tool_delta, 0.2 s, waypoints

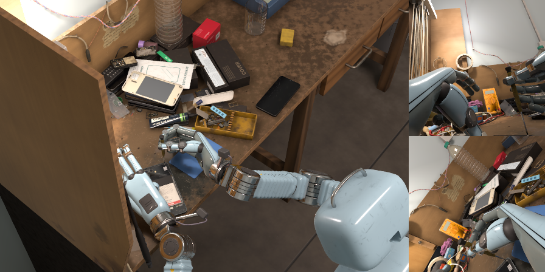R -99 1286 973, -100 0 -9, -9 25 96, 5, tips 18 76 127, 24 94 125, 7 100 128, -11 108 123, -28 111 106. L -161 1323 919, -11 59 80, 60 68 -43, 108, tips 15 -30 126, 25 -155 128, 6 -155 127, -9 -63 72, -21 -61 62. Camera 2145, 0 79 61, 100 0 0

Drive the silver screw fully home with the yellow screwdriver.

R498501501482505501495t501507498i499492497m501500500r500499500l500499500 L499500501501500501500t499502500r500500500l501500500
